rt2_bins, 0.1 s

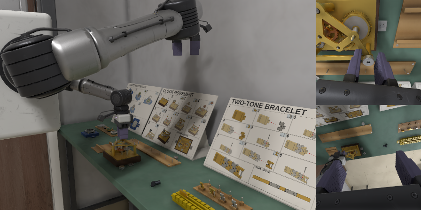R 607 22 452, 0 0 -100, 0 -100 0, 94. L 433 257 88, 0 0 -100, 19 98 0, 27. Base. Camera -39 -776 424, 53 83 -17, 84 -54 -2

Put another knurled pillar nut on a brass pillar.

0 128 128 128 128 128 128 0 128 127 134 128 128 130 182 128 128 128
